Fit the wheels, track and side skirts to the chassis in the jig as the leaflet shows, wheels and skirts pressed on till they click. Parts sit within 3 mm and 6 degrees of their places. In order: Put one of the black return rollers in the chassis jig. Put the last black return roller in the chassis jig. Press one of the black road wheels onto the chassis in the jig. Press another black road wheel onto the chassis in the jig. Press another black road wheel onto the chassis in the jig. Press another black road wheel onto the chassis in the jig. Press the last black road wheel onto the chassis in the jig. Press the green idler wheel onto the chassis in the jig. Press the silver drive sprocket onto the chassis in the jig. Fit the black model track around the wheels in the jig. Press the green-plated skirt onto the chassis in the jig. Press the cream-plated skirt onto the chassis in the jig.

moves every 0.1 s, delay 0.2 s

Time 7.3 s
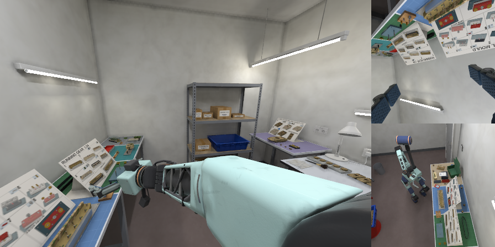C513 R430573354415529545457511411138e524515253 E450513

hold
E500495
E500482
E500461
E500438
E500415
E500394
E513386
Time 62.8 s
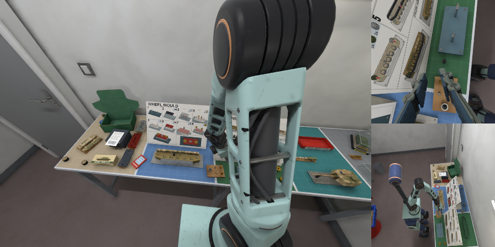C545 R559652336540591510525500403029e522508293 E506546

R514534493500505498500
R505527498500503499500
R500514500
hold
hold
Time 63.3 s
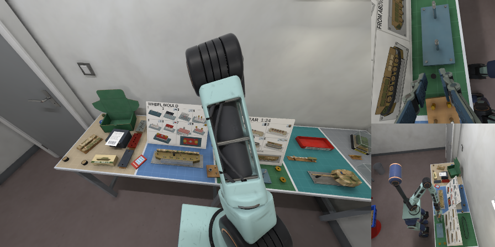C545 R569668331542591503508500400029e514522311 E506546

hold
R501510501
R501520503
R500522503500500499500
R500517501
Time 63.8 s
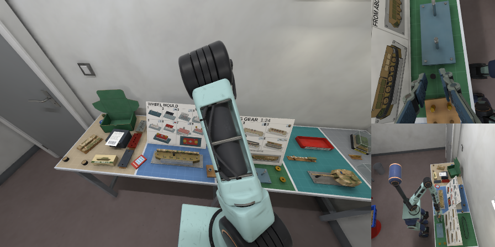C545 R569671331542591503508500400029e511525314 E506546

R500510500
hold
hold
R500499500500500500471
hold
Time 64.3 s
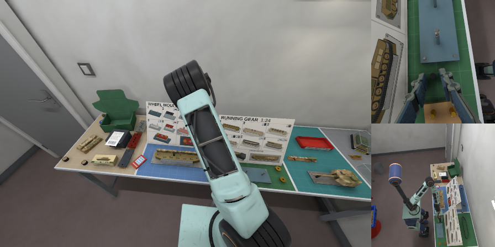C545 R569678332542591503508500400029e502536319 E506546

hold
hold
hold
hold
hold
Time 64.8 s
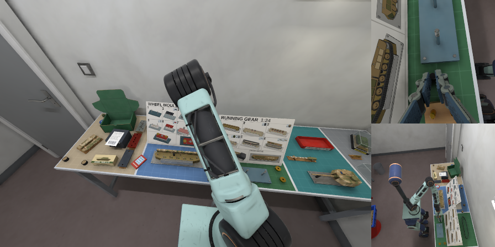C545 R569678332542591503508500400012e502536319 E506546

hold
R500488500
R500473500500499500500
R499457499500498501500e545447464
R497447500500496501500e553442449
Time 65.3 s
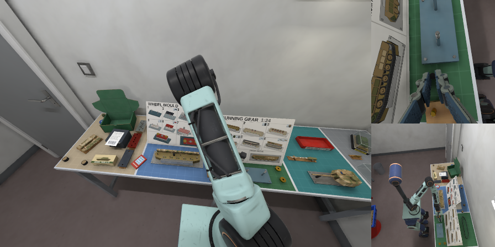C545 R569674332543590503508500400011e504533318 E506546

R489446504499493501500e548450442
R480451512499489501500
R465468519499481500500
R453483526499473500500
R446492529499470500500
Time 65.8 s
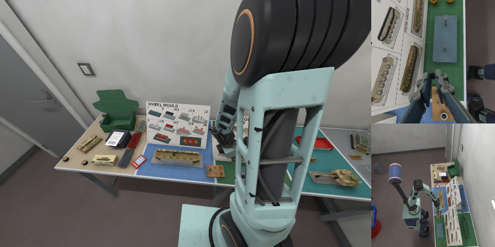C545 R562647336540591510523501403011e527507292 E506546

R444496529500471501500
R441499524500470502500
R439500518500469501500
R439501510500471501500e486501497
R438503504500472501500e484502497
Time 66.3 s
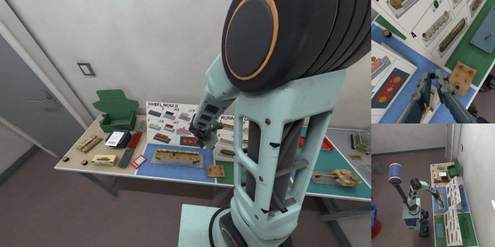C545 R532643349529591529572500430011e524505286 E506546

R439506499500472501500
R443510495501472501500
R454520495501477501500
R467530496501483500500
R482532498500489500500
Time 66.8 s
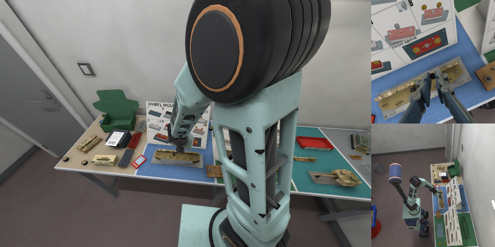C545 R499647350510591541597500476011e515506285 E506546

R494526498500494500500
R500514499500498501500
hold
R500500500
hold
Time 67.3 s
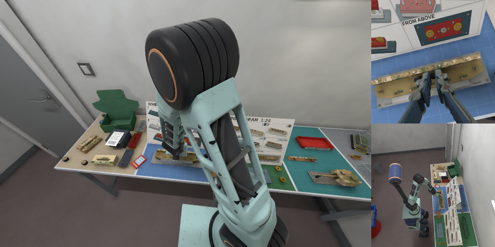C545 R492660348504591542600500491011e503514292 E506546

R501501501
R501504501
R500507501
R500508501
R500506500
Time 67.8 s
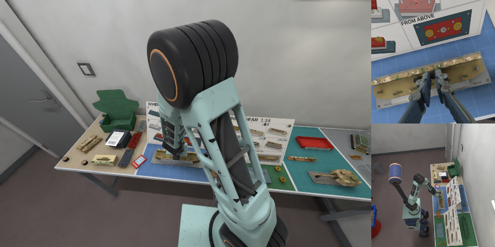C545 R492661349504591542600500491011e503515294 E506546

R500504500
R500504500
R500503500
R500502500
hold
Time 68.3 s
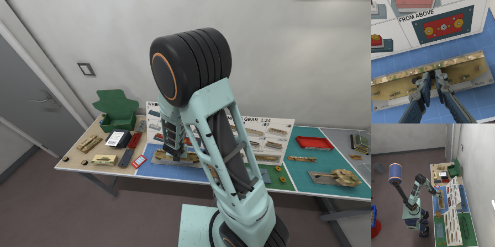C545 R492664349504591542600500491011e502517297 E506546

R500501500
hold
hold
R500502500
R500505500
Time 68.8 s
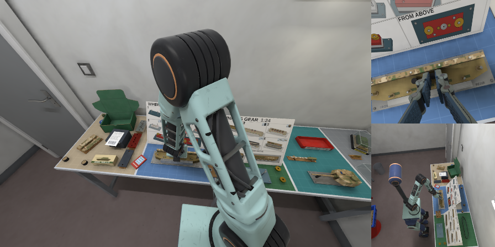C545 R492664349504591542600500491011e502517298 E506546

R500506500
R501505500
R500506500
R500508500
R500509500
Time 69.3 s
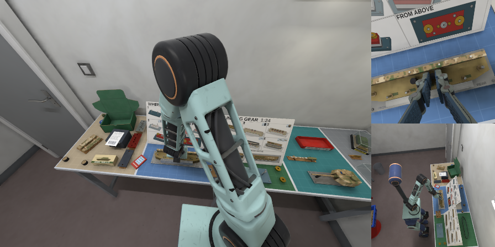C545 R492666349504590542600500491011e502519300 E506546

R500509500
hold
hold
R500505500
R500501500
R500500500
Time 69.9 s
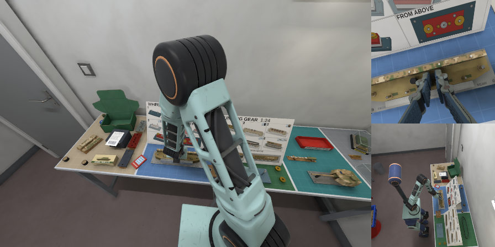C545 R492667349504590543600500491011e502519302 E506546

hold
hold
R500500500500500500510
R500500500500500500507
hold
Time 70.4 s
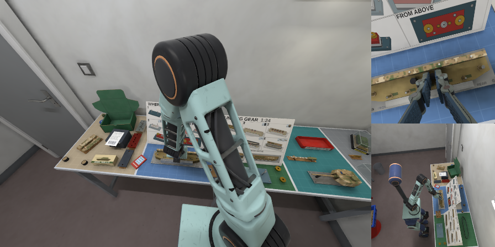C545 R492666349504591542600500491011e502519300 E506546

hold
hold
hold
R501487500
R502475500500498500526
R503477499498488499500
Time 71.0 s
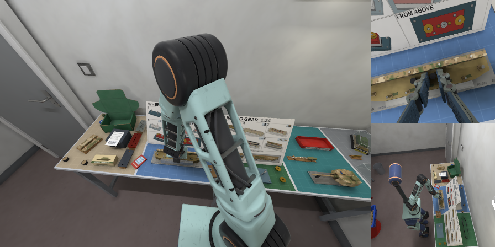C545 R492666349504591542600500491019e502519300 E506546

R504486498496476498500
R505491499495470498500
R506490497494468499500
R506489497494467499500
R507488498494466498500
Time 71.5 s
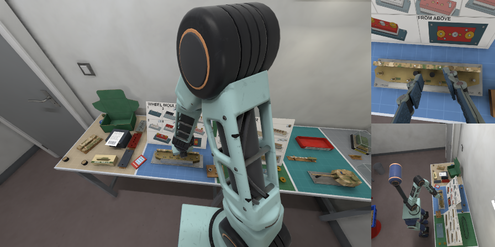C545 R494656348492593536596498528045e512511293 E506546

R510484501495467499500
R515477504496469500500
R524467512498477501500
R529457519500485501500
R532453521501489502500
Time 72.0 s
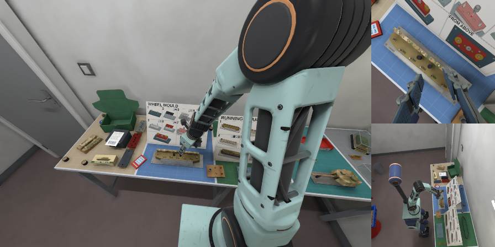C545 R501646349478596518563500578045e531507292 E506546

R532453522501489502500
R533453523501489502500
R533455524500489502500
R533458528500489502500e506502506
R533462533501489502500
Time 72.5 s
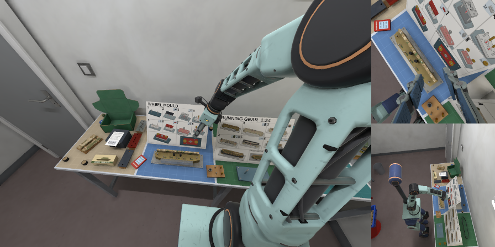C545 R519620360472595514543500590045e540502281 E506546

R531469540501490502500
R532476547500492501500
R529486552500494500500
R526492555500495499500
R525497558500495499500
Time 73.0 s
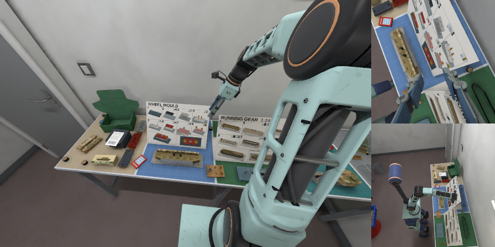C545 R537602380468594508525500597045e546506291 E506546

R524502558501495499500
R523514554501495499500
R519527547501495499500
R513544534
R505555518
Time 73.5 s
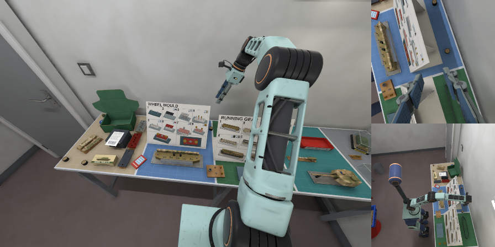C545 R551603410469595503514501599045e555527319 E506546

R501558507
R499557502
R498547501
R498532501
R499515501
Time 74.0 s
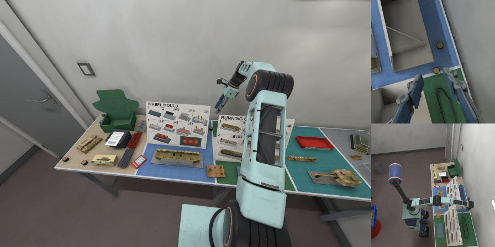C545 R554632416469595503512501599045e559544331 E506546

hold
hold
hold
R499511500
R499524499
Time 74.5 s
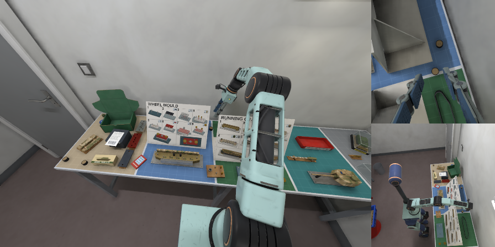C545 R554638417469595504513500599045e559546332 E506546

R499535500e498514508
R500540500
R499543499
R500542499
R500534500
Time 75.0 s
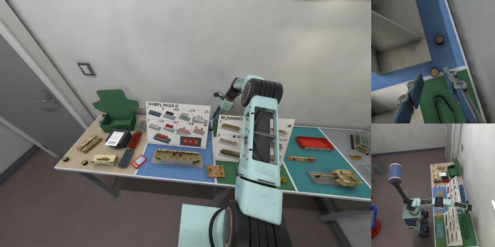C545 R554654417469595504513500599045e559552335 E506546

R500524500
R500512499
hold
hold
hold
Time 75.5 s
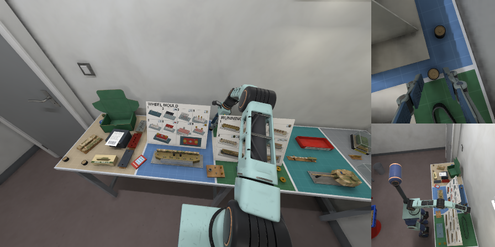C545 R554668416469595504513500599045e560561338 E506546

R500509500
R500518500
R500521500
R500517500
R500509500
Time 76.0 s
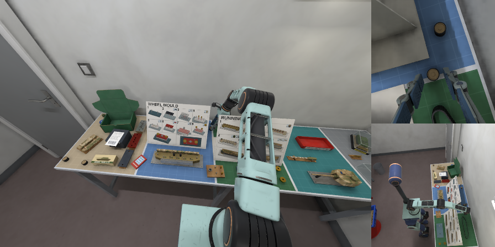C545 R554673416469595504513500599045e561563339 E506546

hold
hold
R500500500500500500460
R500500500500500500460
R500500500500500500460
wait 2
R500500500500500500463
